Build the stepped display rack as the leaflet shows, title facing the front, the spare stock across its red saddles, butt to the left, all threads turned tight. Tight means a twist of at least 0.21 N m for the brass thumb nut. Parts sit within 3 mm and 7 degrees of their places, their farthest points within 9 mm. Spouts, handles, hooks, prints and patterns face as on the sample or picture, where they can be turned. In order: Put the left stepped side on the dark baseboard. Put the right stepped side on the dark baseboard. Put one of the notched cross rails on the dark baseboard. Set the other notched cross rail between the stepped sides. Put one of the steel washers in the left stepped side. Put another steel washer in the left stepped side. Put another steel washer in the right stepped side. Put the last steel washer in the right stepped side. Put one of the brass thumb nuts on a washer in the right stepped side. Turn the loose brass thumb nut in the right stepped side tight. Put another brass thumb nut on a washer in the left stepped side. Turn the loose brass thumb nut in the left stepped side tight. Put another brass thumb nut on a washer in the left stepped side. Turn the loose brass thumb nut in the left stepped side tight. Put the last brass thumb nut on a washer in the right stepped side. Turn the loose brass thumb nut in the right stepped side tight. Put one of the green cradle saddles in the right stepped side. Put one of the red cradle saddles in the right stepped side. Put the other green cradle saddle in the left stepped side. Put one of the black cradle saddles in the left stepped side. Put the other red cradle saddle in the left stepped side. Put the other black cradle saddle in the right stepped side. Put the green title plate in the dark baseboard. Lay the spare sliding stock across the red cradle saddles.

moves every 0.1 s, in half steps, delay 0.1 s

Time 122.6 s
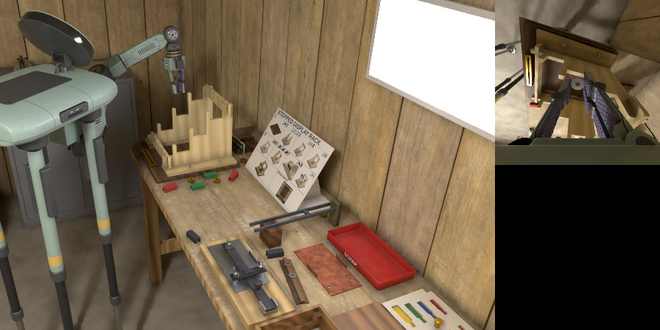C529 R432699778509599489576500566021e355678748

R536590542502504500500e526534514
R549594531502506500500
R555592520502506498500
R557592510502504498500
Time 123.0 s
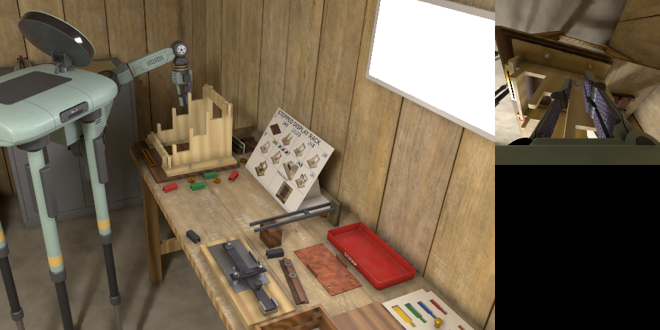C529 R440718787508599489578501562021e360685750

R552592505500504498500
R543586501
R529568498
R515540497502502500500
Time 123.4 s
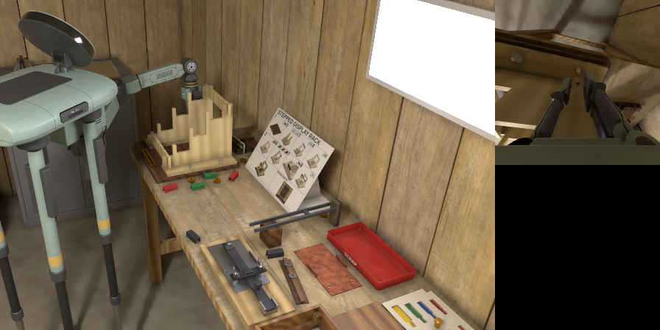C529 R450738789508599488580501560021e367694753

R506520499
R502506500
hold
hold
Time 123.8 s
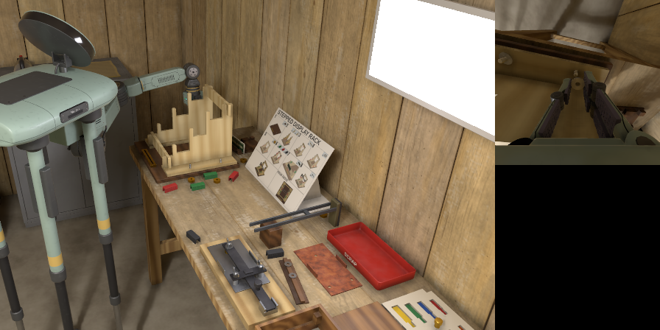C529 R451742788508599489580500560021e368697753

hold
R498510500
R496520499
R494524499
R494522499
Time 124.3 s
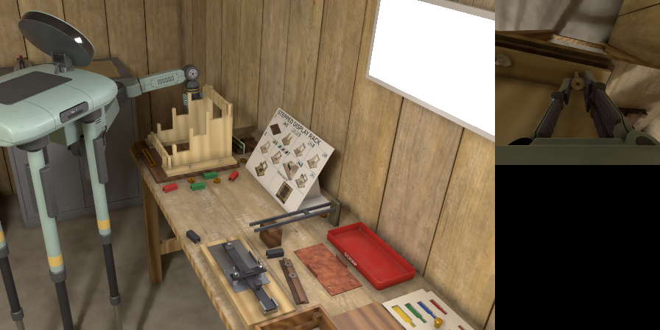C529 R451744788508599489580500560021e367698753

R496520499
R500516500
R502516500
R500516500
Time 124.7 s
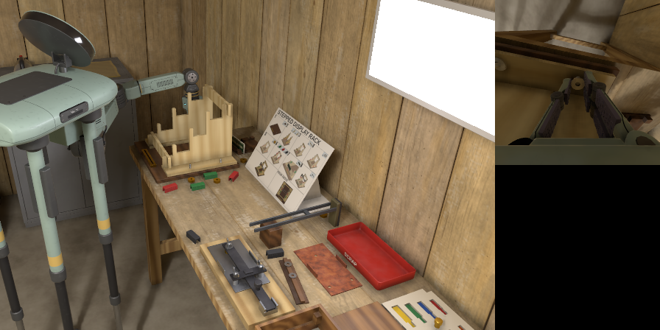C529 R450748788508599489580500560021e366700754

R500514500
R500510500
hold
hold
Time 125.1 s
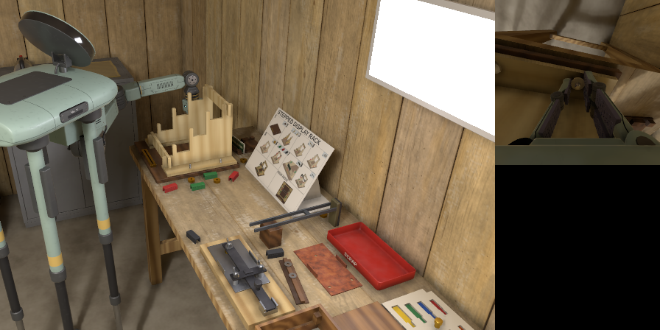C529 R450751788508599489580500560021e365702754

hold
R500500500500500500511
hold
hold
hold
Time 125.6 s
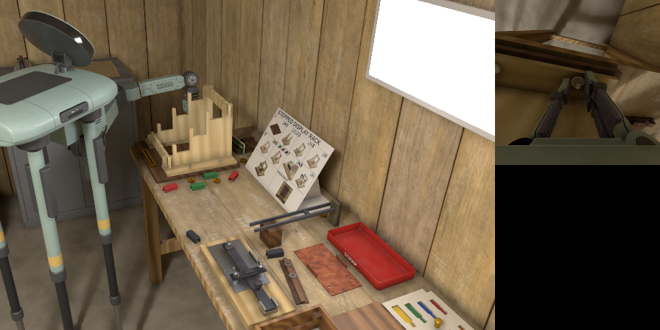C529 R450751788508599489580500560026e365702754

hold
hold
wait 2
R498486502
R497470503500500500510
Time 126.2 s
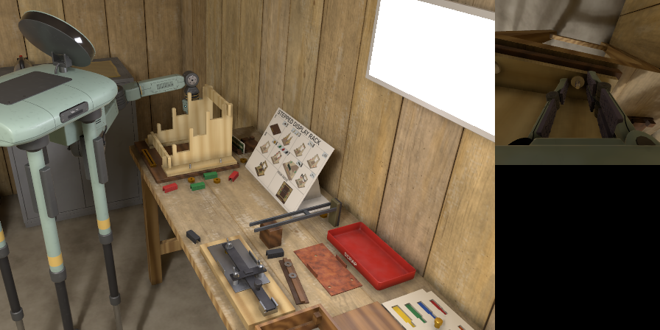C529 R450751788508599489580500560032e365702754

R497462503
R495460503
R491452504
R485440501
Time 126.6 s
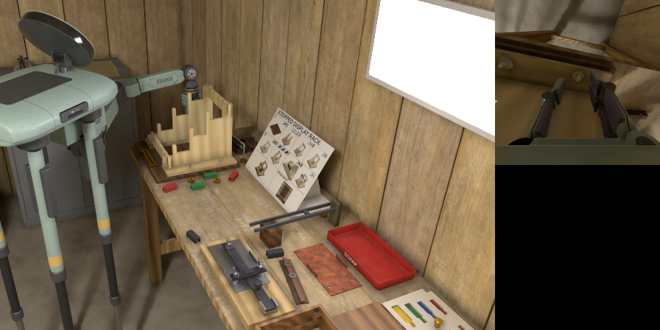C529 R449742789508599489580500560042e366698754

R476422497
R465408491500502500500
R453408482
R445414470498502500500e453466490
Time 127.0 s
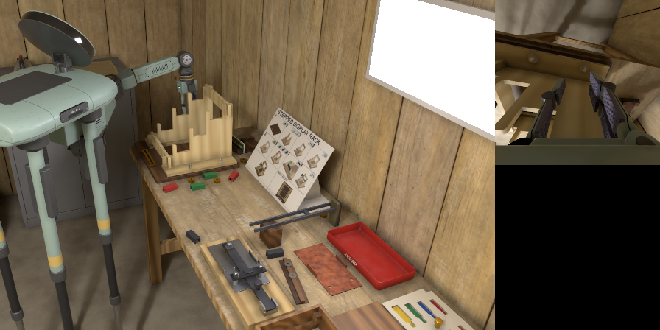C529 R443725788508599489581500559042e363690752

R440422456498504500500
R439430442
R446438427
R458448417
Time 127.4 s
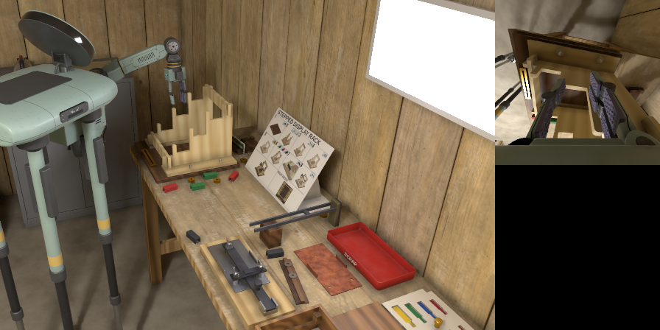C529 R430708777509599489582499558042e351682749

R477458405498502502500
R497468397
R520478396
R536488397498498500500e517484496
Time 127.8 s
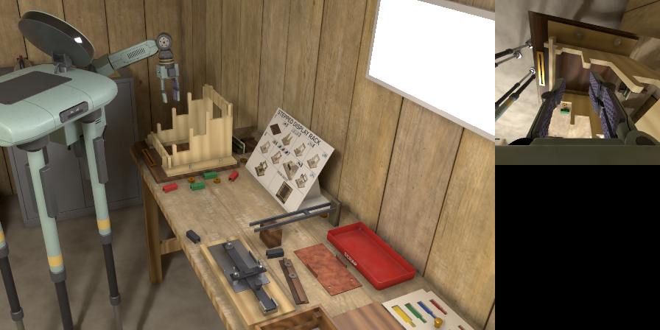C529 R427700756508599489582499557042e341676745

R548496400e529484498
R554500401498498500500e539480498
R557506404e547480498
R558512408e554482497
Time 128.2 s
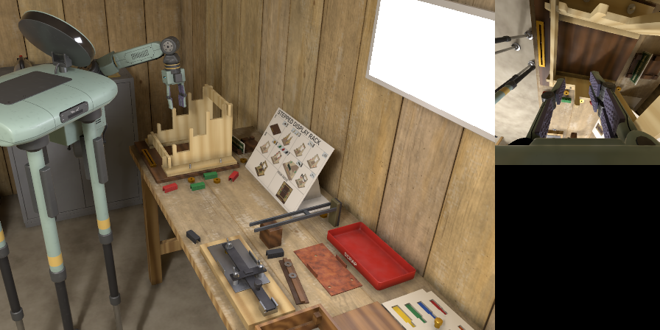C529 R437699735508599489581499558042e347672744

R560516409e560488498
R560520409e574508508
R558528408498504500500e578516508
R551536413498506500500e569506501
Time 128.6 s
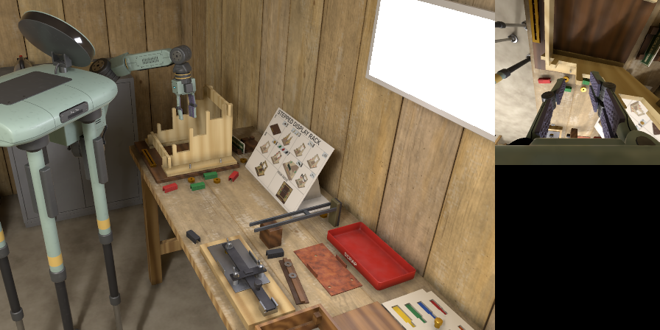C529 R450703715508599489581500558042e360670744

R545544412500506500500e562502495
R539550414500508498500e567522500
R531558421498508498500e566542508
R524560427498506500500e556532504
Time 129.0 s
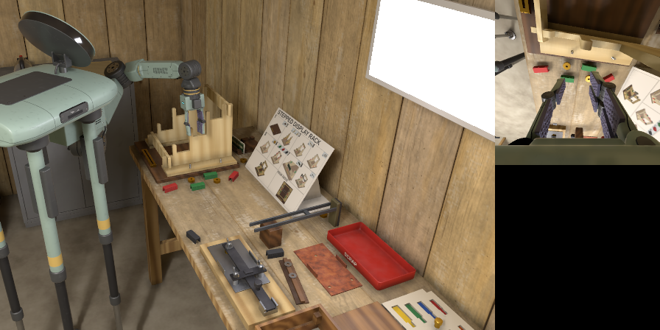C529 R460713696507599489585500553042e375672744

R516546446500504500500e537514498
R509530465
R503514484
hold
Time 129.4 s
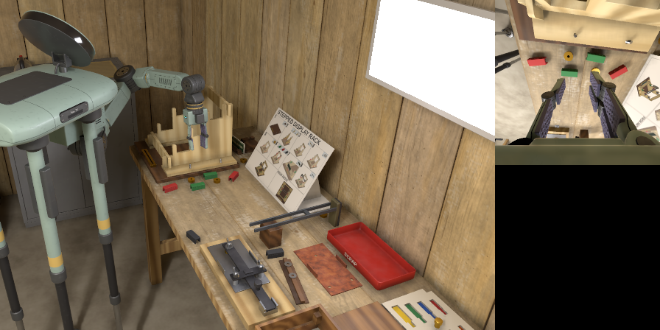C529 R463722686507599489586500551042e385676744

hold
hold
B499498499
B497494496
B495489494
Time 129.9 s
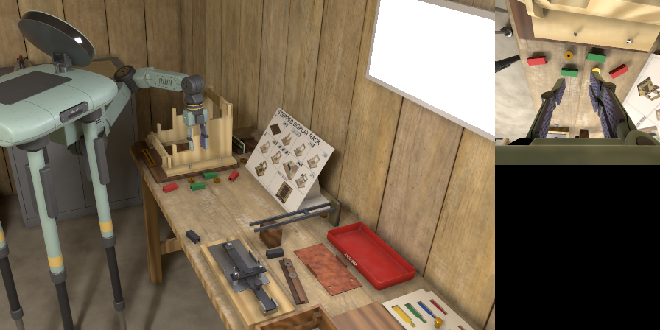C529 R463722686507599488586500551042e385676743

B493484491
B492480489
B490477487
B488474486
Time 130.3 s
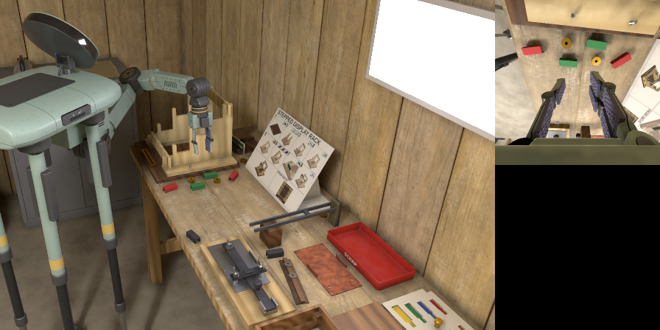C529 R470722677507599488587500549042e393676737

B486470483
B485466481
B484464480
B483462478
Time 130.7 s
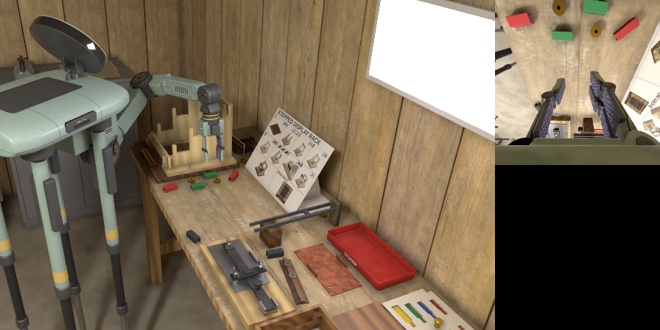C529 R482722660506599488589500545042e408676723

R500500500 B481460477
B481458476
B481457476
B480456476
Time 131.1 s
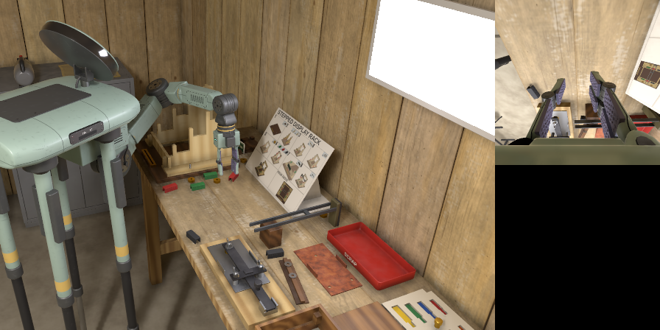C529 R497722635505599487592500538042e428676704

B480456476
B480457476
B480458476
B481459476
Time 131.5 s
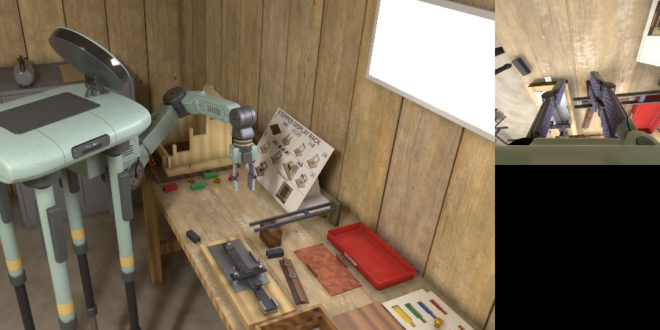C529 R511722608504599487595500532042e448676681

B482461478
B484464479
B485466481
B485468482
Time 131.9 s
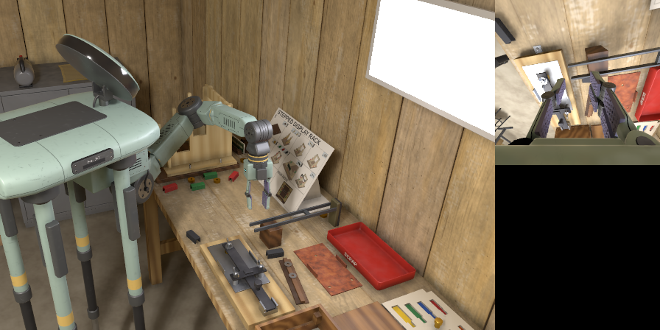C529 R522722581503599487597500525042e464676659

B486470484
B489474485
B491478487
B492483490
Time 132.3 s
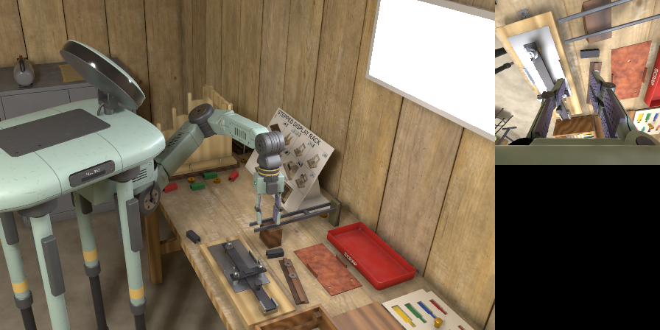C529 R530722561503599487598500520042e475676641

B494487493
B496492495
B498496498
hold
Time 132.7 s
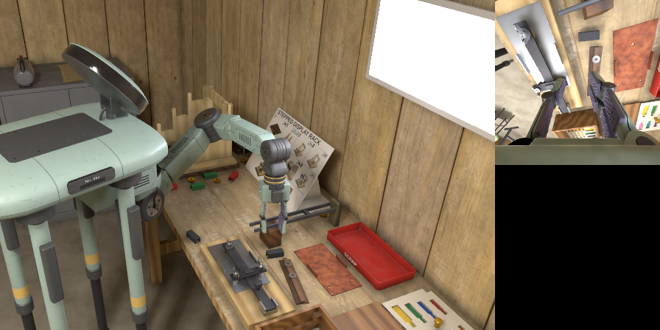C529 R533722551502599487598500518042e480676633

hold
hold
hold
R508508500
